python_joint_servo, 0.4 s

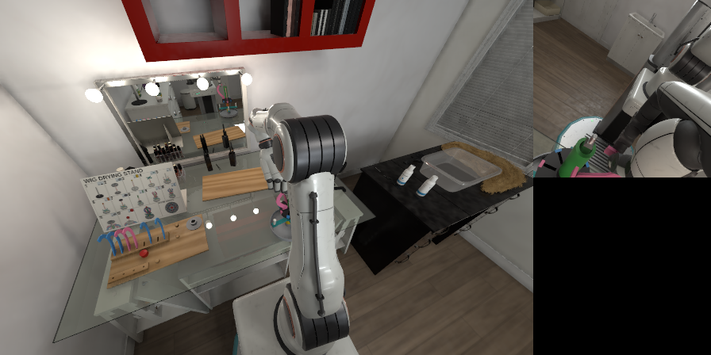R joints 6 22 94 -59 132 125, 464 -113 319, -6 -9 -99, -100 -5 7, 0, tips 23 57 175, 24 77 177, 9 64 89, -14 61 80, -31 60 72. Torso joints 558. Base. Camera 19 128 873, 68 -25 -69, -34 -94 0
arm.servo_j([0.112, 0.376, 1.634, -1.029, 2.308, 2.176])
arm.gripper.move(0.000)
arm.move_thumb(0.023, 0.057, 0.175)
arm.move_index(0.024, 0.077, 0.177)
arm.move_middle(0.009, 0.064, 0.089)
arm.move_ring(-0.014, 0.061, 0.080)
arm.move_little(-0.031, 0.060, 0.072)
torso.move(0.558)
base.move(0.000, 0.000, 0.000)

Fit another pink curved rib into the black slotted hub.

arm.servo_j([0.111, 0.378, 1.640, -1.017, 2.291, 2.187])
arm.move_thumb(0.028, 0.085, 0.164)
arm.move_index(0.028, 0.050, 0.165)
arm.move_ring(-0.014, 0.061, 0.079)
